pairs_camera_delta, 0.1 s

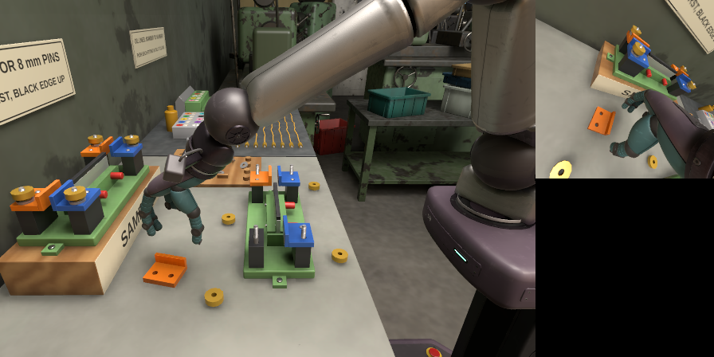R -158 90 562, 0 89 45, -93 -16 32, 70, tips 15 4 124, 23 89 125, 6 89 125, -10 40 66, -22 39 59. Base. Camera 408, 1 -90 -44

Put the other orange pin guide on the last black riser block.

position x=-17 y=+32 z=-5 rotation rx=-0.5 ry=-7.2 rz=-2.6 grip=+1 thumb thumb_x=+0 thumb_y=+0 thumb_z=+0 index index_x=+0 index_y=+0 index_z=+0 middle middle_x=+0 middle_y=+0 middle_z=+0 ring ring_x=+0 ring_y=+0 ring_z=+0 little little_x=+0 little_y=+0 little_z=+0 | base forward=+0 left=+0 turn_left=+0.0
